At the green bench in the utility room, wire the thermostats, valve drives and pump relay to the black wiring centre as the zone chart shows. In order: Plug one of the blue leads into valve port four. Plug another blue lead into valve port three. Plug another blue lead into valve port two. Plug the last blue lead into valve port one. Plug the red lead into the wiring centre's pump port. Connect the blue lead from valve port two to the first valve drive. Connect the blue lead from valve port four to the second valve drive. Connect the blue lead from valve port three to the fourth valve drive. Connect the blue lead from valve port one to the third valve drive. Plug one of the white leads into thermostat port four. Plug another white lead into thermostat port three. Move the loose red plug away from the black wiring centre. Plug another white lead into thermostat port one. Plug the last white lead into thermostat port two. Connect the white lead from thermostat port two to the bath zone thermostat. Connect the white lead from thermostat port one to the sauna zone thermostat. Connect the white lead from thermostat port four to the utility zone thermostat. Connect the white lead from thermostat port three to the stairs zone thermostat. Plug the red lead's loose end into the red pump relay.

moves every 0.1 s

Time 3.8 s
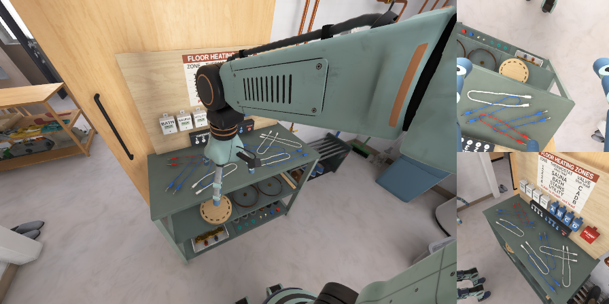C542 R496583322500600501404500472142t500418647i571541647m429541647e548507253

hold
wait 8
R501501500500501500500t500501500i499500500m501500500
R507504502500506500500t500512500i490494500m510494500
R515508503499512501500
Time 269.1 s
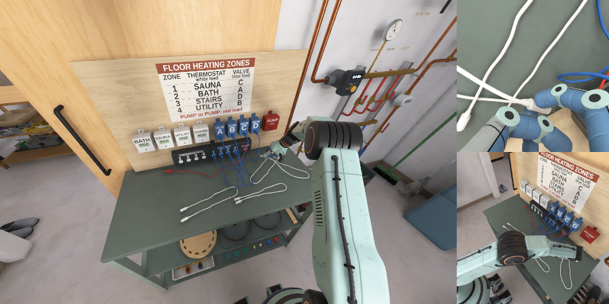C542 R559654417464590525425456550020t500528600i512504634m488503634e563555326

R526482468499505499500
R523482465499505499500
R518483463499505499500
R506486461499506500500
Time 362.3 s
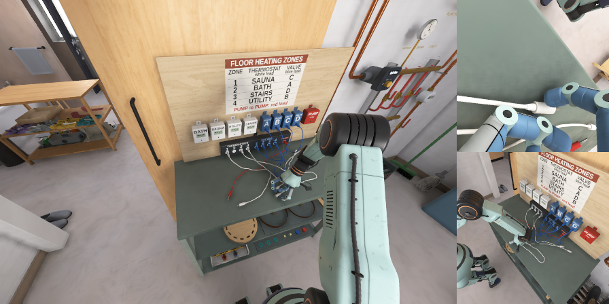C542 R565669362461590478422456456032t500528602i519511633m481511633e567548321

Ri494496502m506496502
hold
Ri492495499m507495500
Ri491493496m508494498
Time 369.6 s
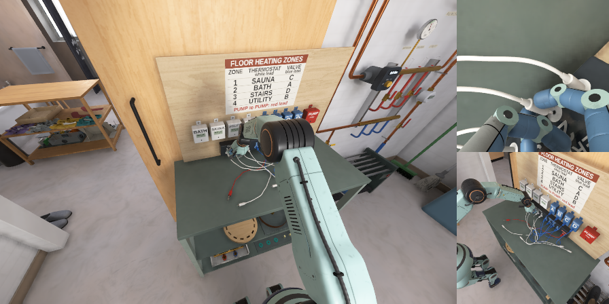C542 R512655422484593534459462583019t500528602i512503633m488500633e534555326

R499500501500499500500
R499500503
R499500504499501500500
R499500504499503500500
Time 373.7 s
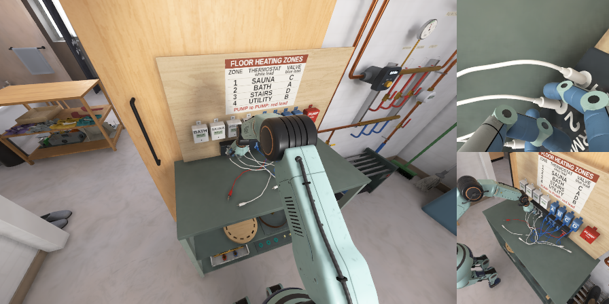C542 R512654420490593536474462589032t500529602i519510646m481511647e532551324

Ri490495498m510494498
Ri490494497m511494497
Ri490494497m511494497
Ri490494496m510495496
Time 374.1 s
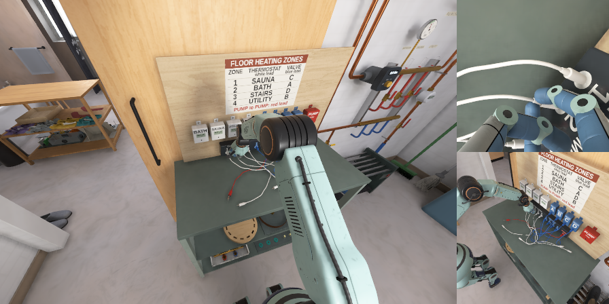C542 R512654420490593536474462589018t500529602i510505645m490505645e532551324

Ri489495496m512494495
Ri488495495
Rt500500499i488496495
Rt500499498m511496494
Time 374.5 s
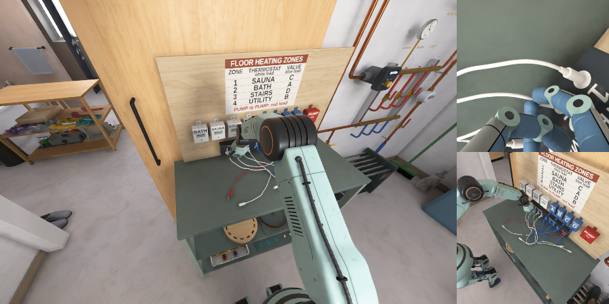C542 R512653420490593537474462589015t500528602i509503646m492503646e532551324

hold
hold
R500499500
R500498500
R500497502
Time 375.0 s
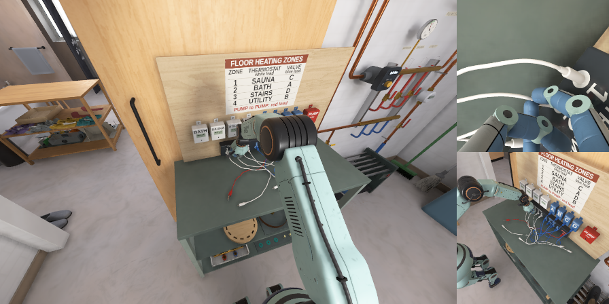C542 R512653420490593536474462589014t500527600i508503646m492503646e532551324

R499497503
R498499504
R496501505
R497502506
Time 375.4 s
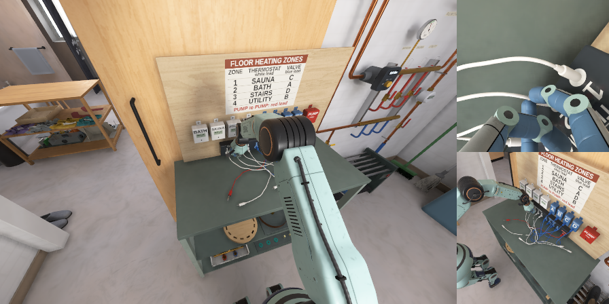C542 R512653421490593536474462589013t500527600i508499645m491500645e532552325

R498502507
R500502507
R501501508
R500500510
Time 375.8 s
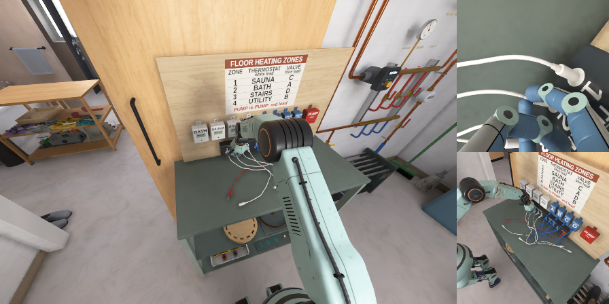C542 R512653423490593536474463589015t500527600i508494643m492495643e532554326

R499498510i489506497m510505497
R497498510t500501501i489508498m509507498
R496498511t500501502i490510499m508508499
R495500511i490512500m508510500
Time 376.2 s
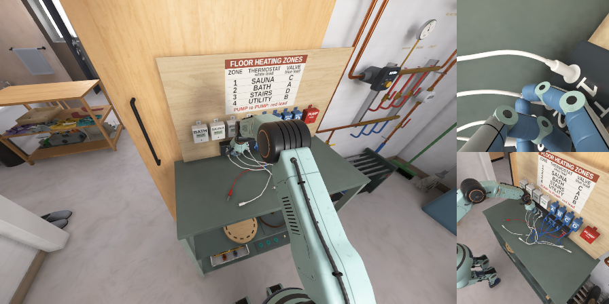C542 R511652425490593535474463589019t500528601i508491642m492492642e532556327

R495501511i489509498m511508498
R496502508
R498503508
hold
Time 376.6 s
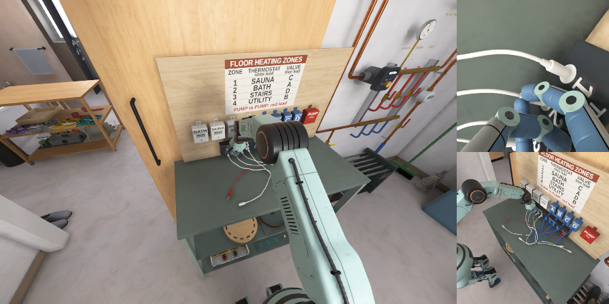C542 R510652426490593535474463589020t500528602i508490641m492490641e531557328

R499501508
hold
hold
hold
R500501502
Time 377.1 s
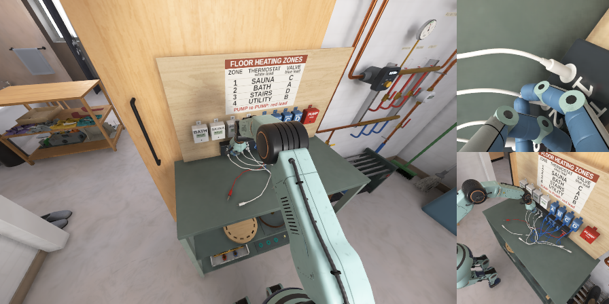C542 R510652426490593535474463589020t500529602i509489641m493490641e531557328

R502501497
R503501493
R503501491
R502501494
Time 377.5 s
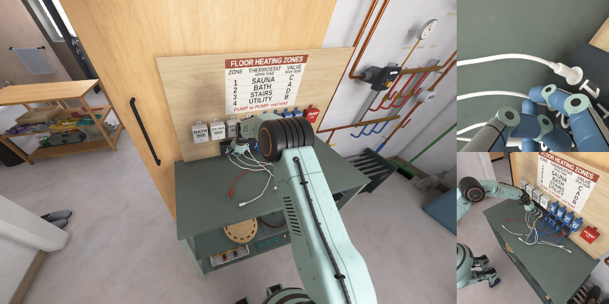C542 R512652422490593537474462589013t500528602i508500645m493501645e532553325

Rt500499498
R501501499i489501495m510500495
Ri489502496m510502496
Ri507504500m493504500
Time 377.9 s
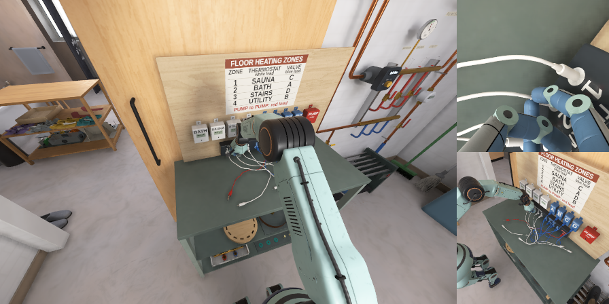C542 R512653422490593536474462589013t500528600i509502646m493503645e532552325

Rt500500501i508503500m492503500
Rt500501502i508502500m492502500
Rt500501502i508503499m492503499
Ri508506500m492506500
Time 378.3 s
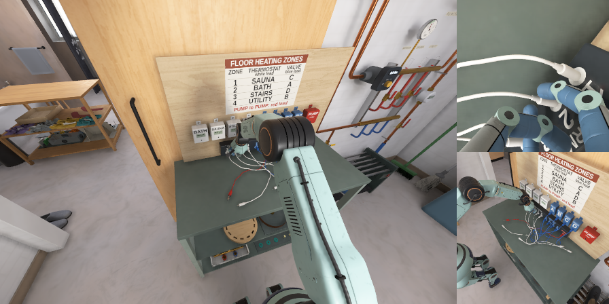C542 R512653422490593536474462589026t500528602i518505645m484506644e532552325

Rt500500498i506507501m493507501
Ri503506501m495505502
Rt500499498i500503501m498503502
hold
hold
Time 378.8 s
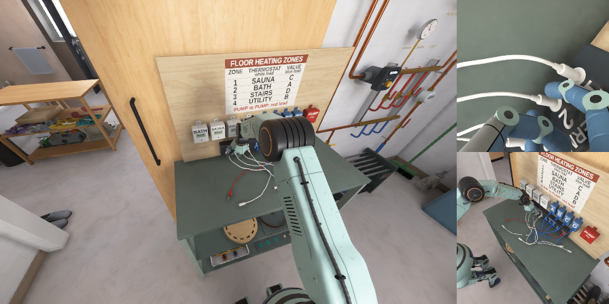C542 R512653422490593536474462589036t500528600i521512646m478512646e532552325

R500493498t500500501
R501485495
R504480488t500501502
R506479481t500501502
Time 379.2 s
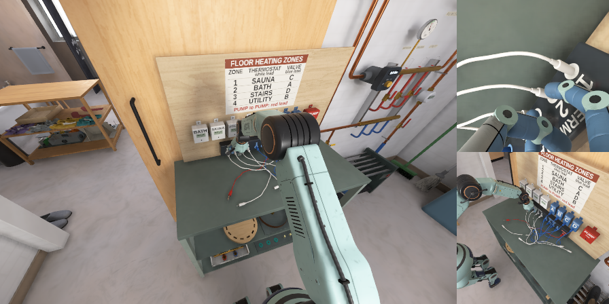C542 R513648419490593537474462589036t500528601i521512646m479512647e533548321

R508482472
R510486466
R509490471
R506493480
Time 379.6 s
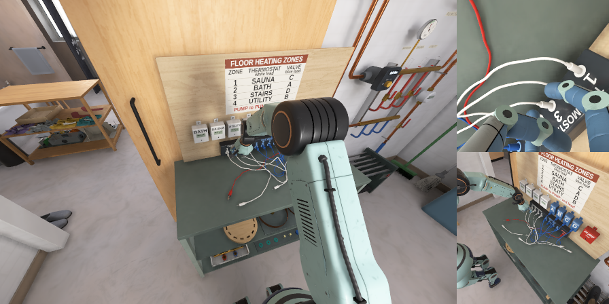C542 R516641407490592537474461589036t500529602i521512646m479512647e535536312

R503497489
hold
hold
hold
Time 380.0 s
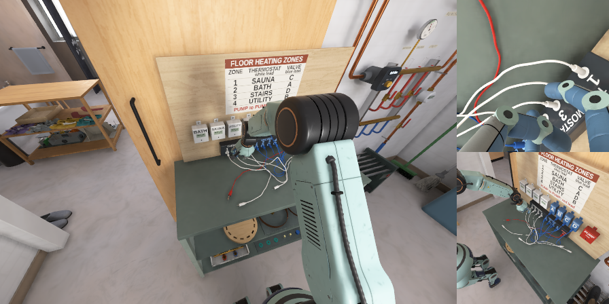C542 R517640404490593537474462589036t500529602i521512646m479512647e536534310

R503492499500497501500t500477520i500500489m500500489
R507483497500493501500t500454529
R512471494500489501500t500457525i499500489m501500489
R516463492500485501500t500472512i499500494m501500494
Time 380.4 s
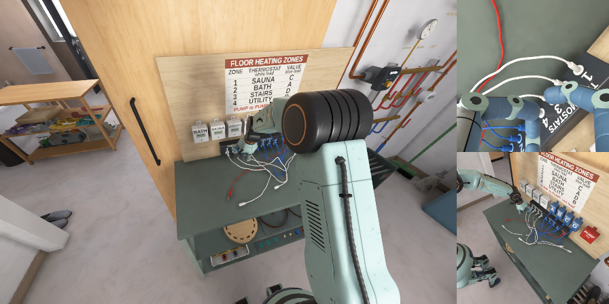C542 R519635403487592536468462587015t500499626i520511637m480512637e538530307

R521458489500480501500t500487504
R525459487500475501500
R529468486501471501500t500496502
R531480485501470501500t500498500
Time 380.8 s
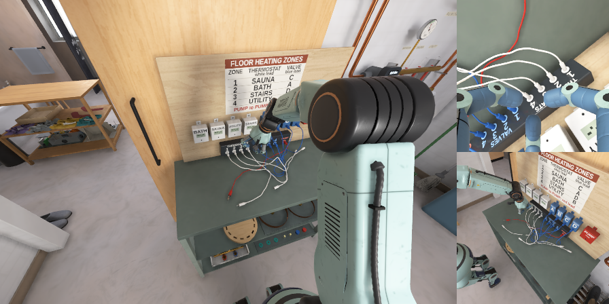C542 R530617397473592529439460568027t500479633i519511632m481511633e545524300

R532491484500469501500
R532497484500468501500t500500499
R531500485500468502500
R531501485500469502500
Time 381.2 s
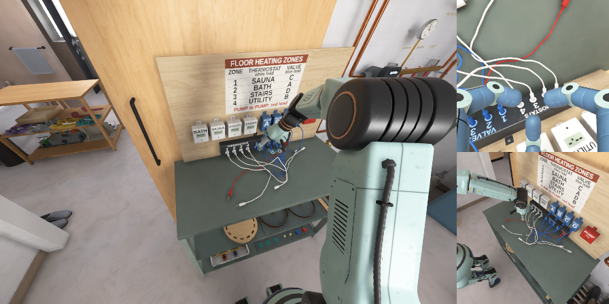C542 R543614389461591514415459533028t500478633i519511632m481511633e553525301

R531502484500469501500
R531506484500468501500
R528517485500470501500
R527529486500472501500
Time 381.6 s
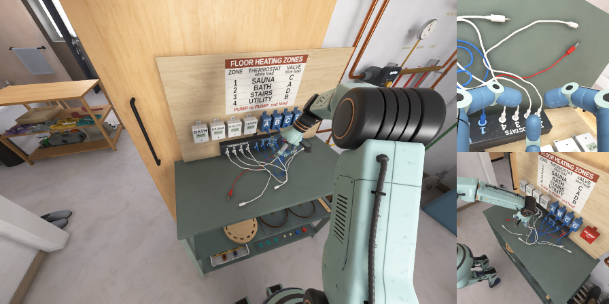C542 R556618381457590495410457491028t500478633i519511632m481511633e560530307

R520540489500479501500
R514549492500485501500
R509551494500489500500
R508552494500491500500
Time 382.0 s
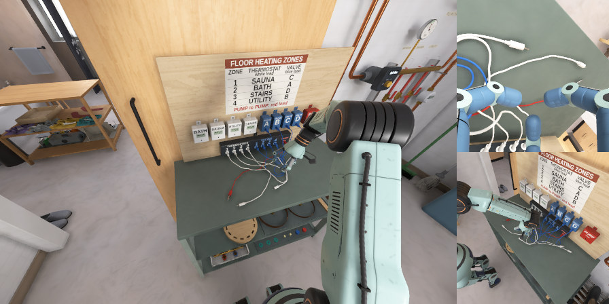C542 R563638377458590484416455469028t500478633i519511632m481511633e564540315

R507549495500492500500
R507545496500493499500
R505535497500494499500
R504524498500496500500
